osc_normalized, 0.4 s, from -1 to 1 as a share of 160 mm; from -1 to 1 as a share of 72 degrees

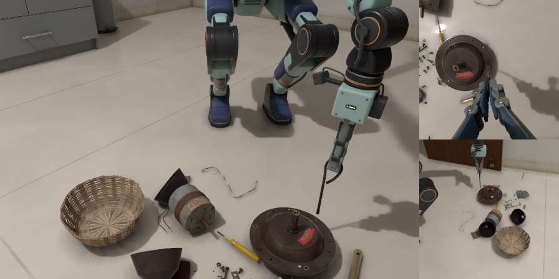R 593 57 228, -3 -4 -100, -80 60 0, 4. Camera 1139 -259 636, -85 7 -53, 8 100 0

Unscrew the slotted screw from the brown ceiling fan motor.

[0.025, -0.051, 0.003, -0.003, -0.003, -0.671, 1.00]
